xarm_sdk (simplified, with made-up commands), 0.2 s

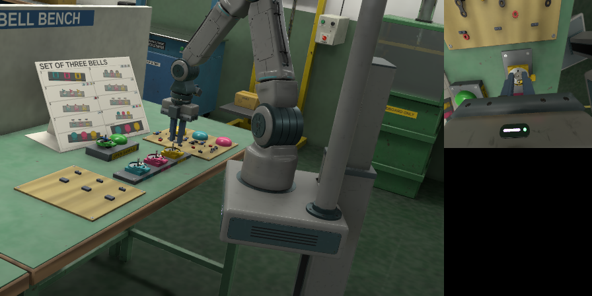R 338 -255 61, 0 0 -100, -91 42 0, 16. Base. Camera 226 1330 595, -2 -95 -32, -99 -3 15
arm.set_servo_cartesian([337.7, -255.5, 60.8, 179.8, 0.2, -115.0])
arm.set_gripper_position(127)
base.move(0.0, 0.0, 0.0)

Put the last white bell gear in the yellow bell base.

arm.set_servo_cartesian([337.7, -255.7, 48.3, 179.9, 0.2, -115.0])
arm.set_gripper_position(74)
